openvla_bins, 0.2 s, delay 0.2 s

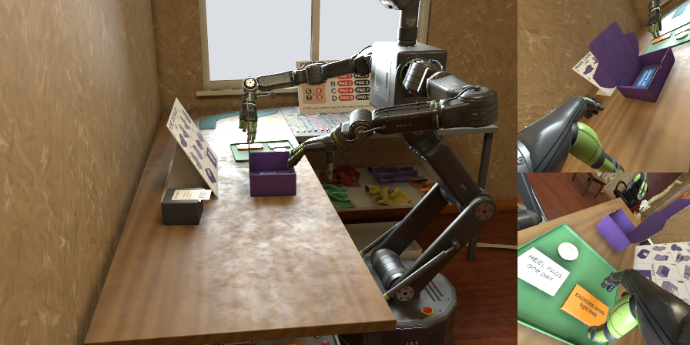R -38 -157 2176, -13 92 38, 10 39 -92, 74, tips 15 3 125, 24 91 125, 6 91 125, -10 40 66, -22 39 60. L 156 -7 1493, -20 87 46, 84 39 -37, 96, tips 15 13 123, 21 -105 124, 4 -106 125, -13 -107 121, -28 -104 102. Base. Camera 1447, -2 -93 -36

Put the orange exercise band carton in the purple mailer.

128 138 132 128 128 128 196 128 128 128 128 128 128 128 128 128 128 128 128 128 128 128 128 128 128 128 128 128 255 128 128 128 128 128 128 128 128 128 128 128 128 128 128 128 128 128 128
